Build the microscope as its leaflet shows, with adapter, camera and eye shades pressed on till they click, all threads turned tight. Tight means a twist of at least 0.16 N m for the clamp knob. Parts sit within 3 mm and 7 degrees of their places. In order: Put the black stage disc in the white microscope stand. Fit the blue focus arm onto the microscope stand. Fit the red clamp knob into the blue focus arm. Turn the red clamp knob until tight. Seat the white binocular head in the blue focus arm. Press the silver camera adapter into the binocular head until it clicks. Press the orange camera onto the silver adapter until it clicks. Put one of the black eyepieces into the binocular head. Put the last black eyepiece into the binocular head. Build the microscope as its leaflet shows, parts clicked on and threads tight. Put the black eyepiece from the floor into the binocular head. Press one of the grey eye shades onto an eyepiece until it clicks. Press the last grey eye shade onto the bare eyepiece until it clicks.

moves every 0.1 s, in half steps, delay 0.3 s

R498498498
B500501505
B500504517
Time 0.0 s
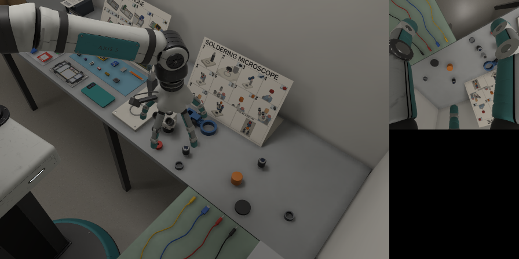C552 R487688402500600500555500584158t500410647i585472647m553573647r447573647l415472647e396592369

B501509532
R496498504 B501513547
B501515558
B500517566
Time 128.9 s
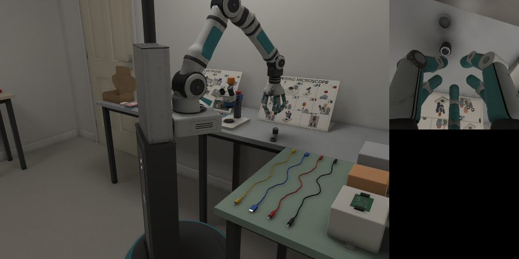C520 R603609618502600504478497598043t500470646i528491647m518524646r483524646l472491647e532481572

hold
R498498498
hold
hold
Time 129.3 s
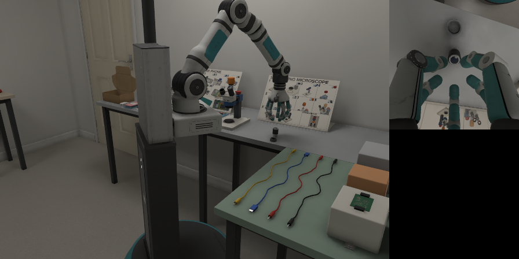C520 R606615616500600501477499597043t500470646i528491647m518524646r483524646l472491646e540487575

hold
hold
R498496498
hold
R498498498
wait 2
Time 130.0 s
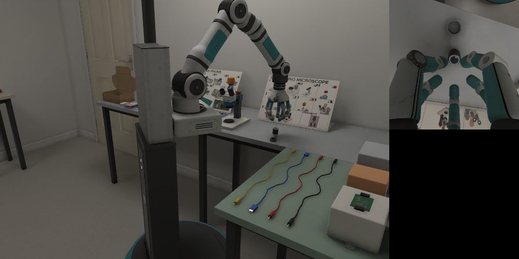C520 R606615616500600501477499597043t500470646i528491647m518524646r483524646l472491646e539487575

R498506498498500500500
R498520496498502500500
R498536498
R498548498500502500500
R498552498
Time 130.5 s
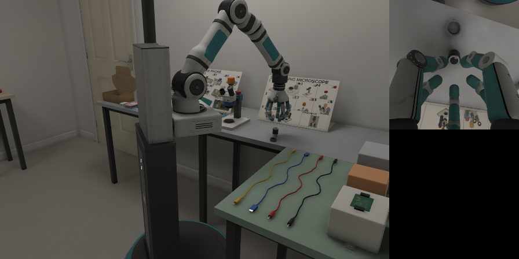C520 R606616616500600500477500597043t500470646i528491647m518524646r483524646l472491646e540487575

R500552498
R500542498
R498528496
R498512498
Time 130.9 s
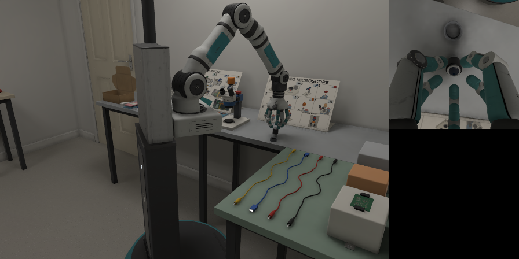C520 R606626616500600499478501598043t500470646i528491647m518524646r483524646l472491646e544491578

R498504498
hold
hold
hold
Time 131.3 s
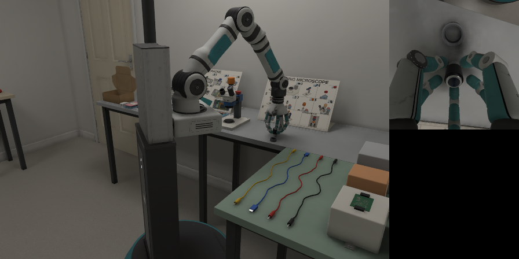C520 R606633616500600499478500598043t500470646i528491647m518524646r483524646l472491646e547495580

Rt500503500i496501500m498497500r502497500l503501500
Rt500504500i495502500m497496500r503496500l505501500
Rt500504500i495502500
Rt500504500i495502500m497496500r503496500l505501500
Rt500504500i495502500m497496500r503496500l505502500
Rt500504501i495502500m497496500r503496500l505502500
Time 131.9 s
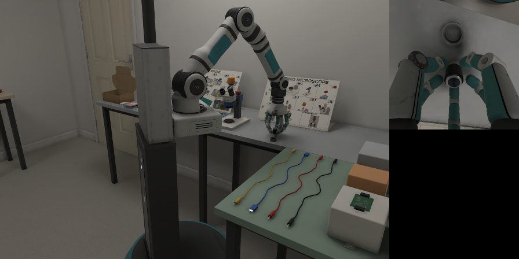C520 R606633616500600499478500598039t500473646i526492647m516522647r484522647l474492647e547495580

Rt500504501i494502500m497496500r503496500l505502500
Rt500505501i499500500m499500500r500499500l500500499
Rt500502499i496501498m498498499r502497499l503501498
Rt500508495i486504492m492489493r508488493l514505493
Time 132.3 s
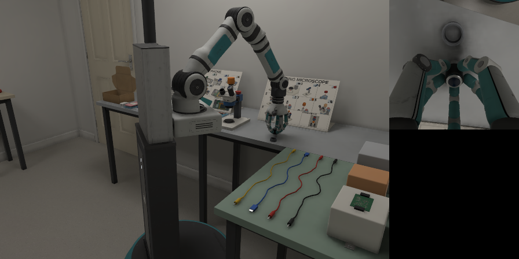C520 R606633616500600499478500598029t500477646i521493647m513518647r487518647l479493647e547495580

Rt500515491i477507486m486480487r514480486l523508487
Rt500519488i472509481m484477482r517477481l527509482
R498486498t500518489i473509482r516477482
R498470498r516478483l526509483
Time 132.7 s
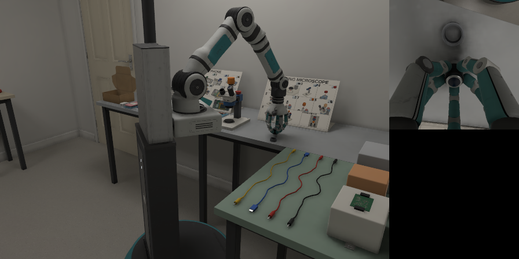C520 R606633616500600499478501598025t500480647i519494647m512517647r488517647l481494647e547495580

R482452499502500498500m484479483
R458440499506500496500
R430436502510500494500
R408436505510500492500
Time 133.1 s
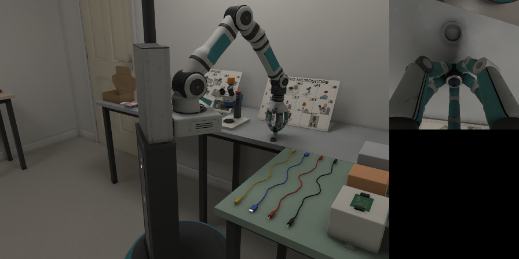C520 R606630616500600499478500598024t500481646i519494647m512516646r489516646l481494646e546493579

R396438505512500492500
R390442505514500492500
R388444504514500492500
R388444504512500492500
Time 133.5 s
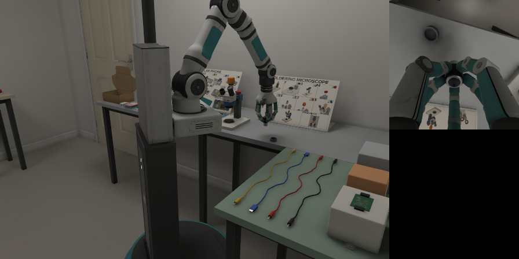C520 R589615617506600506478495597024t500481646i519494647m512516646r489517646l481494646e531481573

R390444507512500492500
R392444511514500492500
R397442521516500490500
R401438535516500490500
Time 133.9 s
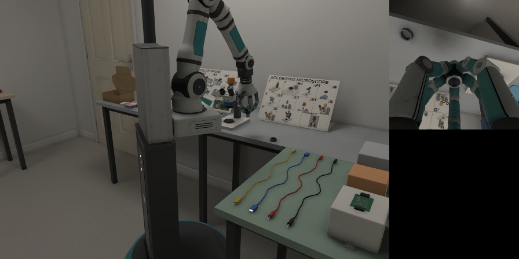C520 R568605618512598515478488597024t500481646i519494647m512516646r489517646l481494646e508471560

R416436555514500492500
R432438574514500492500
R453442594516498490500i474510482m483479483l526508484
R471446605516498490500
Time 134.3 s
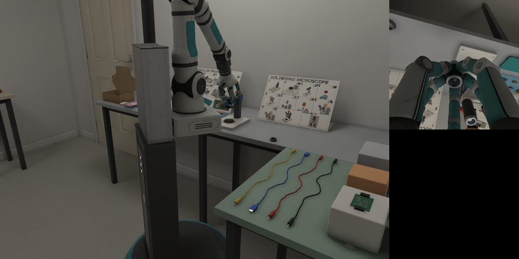C520 R545592624521594525477480595024t500481646i519494647m512516646r489517646l481494646e490469541

R485456605514500492500
R493470596512500494500
R498488574508500496500
R503506546506500498500
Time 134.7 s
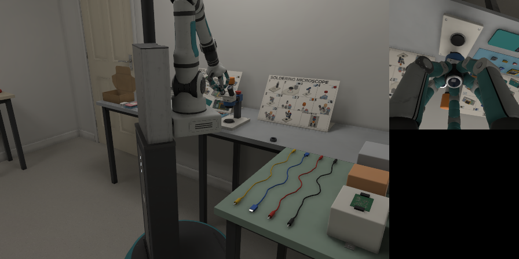C520 R534578646529589536474471592024t500481646i518494646m512516646r488516646l481494646e491469539

R505510522
R504504506
hold
R500498498
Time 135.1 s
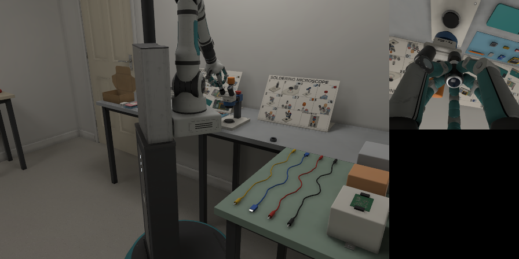C520 R534577661532586540474467591024t500481646i518494646m512516646r488516646l481494646e494469550

hold
R500502498502498498500
R502506498504498498500
R502508498
R504508500
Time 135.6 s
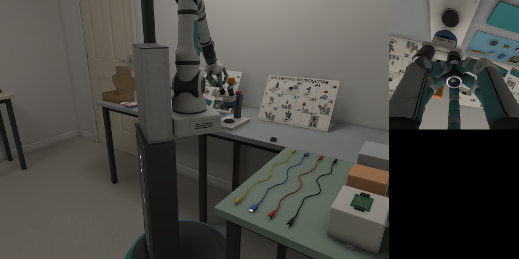C520 R534578661532586541474467591024t500481646i518494646m512516646r488516646l481494646e495469552

R504506502
R504508502
R504508502
R504508502
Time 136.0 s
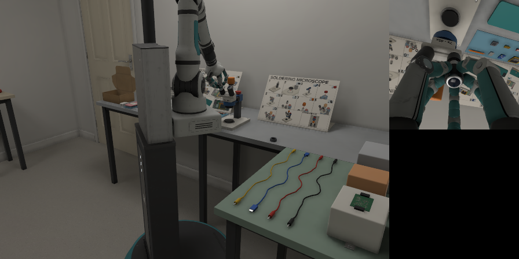C520 R534580661532585542472466590024t500481646i518494646m512516646r488516646l481494646e495469553

R504506504
R504508504
R504508502
R504508502
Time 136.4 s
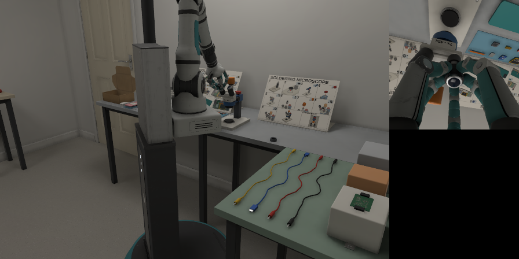C520 R535582662532585542472466590024t500481646i518494646m512516646r488516646l481494646e495469555

R504508502
R504508502
R502508502
R504510502t500517490i474510483m484478483l525509484
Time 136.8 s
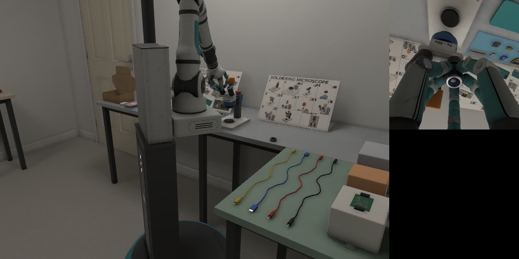C520 R536584664532585542472466590024t500481646i518494646m512516646r488516646l481494646e496469558

R502498498
hold
hold
hold
